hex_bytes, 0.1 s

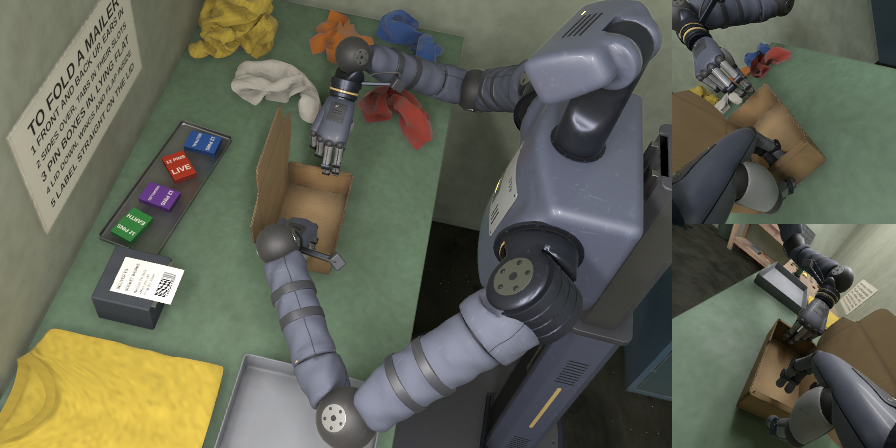R 86 1156 1023, -2 100 -7, -31 -8 -95, 36, tips 15 21 125, 24 72 125, 7 72 125, -10 40 66, -22 39 60. L 25 1213 814, 1 100 3, -29 4 -96, 3, tips 17 -39 122, 23 -58 124, 6 -57 123, -10 -44 56, -22 -42 51. Base. Camera 1246, 6 80 60, 100 -7 0

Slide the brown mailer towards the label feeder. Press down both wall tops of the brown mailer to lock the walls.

800800800800800800A09800800800800800800800800800800800800800800800800800800800800800FFF8008008008008008008008008008008008008008008008348018B5
